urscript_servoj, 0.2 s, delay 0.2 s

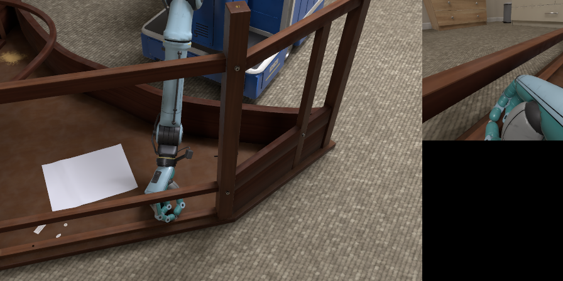R joints -19 100 37 16 -10 -23 56, 973 313 43, 12 56 -82, 97 -23 -1, 0, tips 20 44 128, 22 65 130, 8 52 81, -11 48 72, -25 48 65. Camera 1666 823 1287, -60 -34 -72, -51 86 2
servoj([-0.3341, 1.7469, 0.6486, 0.2842, -0.1790, -0.3942, 0.9733])
rq_move(255)
set_thumb([0.020, 0.044, 0.128])
set_index([0.022, 0.065, 0.130])
set_middle([0.008, 0.052, 0.081])
set_ring([-0.011, 0.048, 0.072])
set_little([-0.025, 0.048, 0.065])

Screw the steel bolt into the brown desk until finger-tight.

servoj([-0.4624, 1.7499, 0.5640, 0.4188, 0.7316, -0.5111, 0.5016])
set_thumb([0.023, 0.057, 0.121])
set_index([0.024, 0.054, 0.123])
set_middle([0.008, 0.052, 0.076])
set_ring([-0.012, 0.049, 0.068])
set_little([-0.025, 0.048, 0.062])
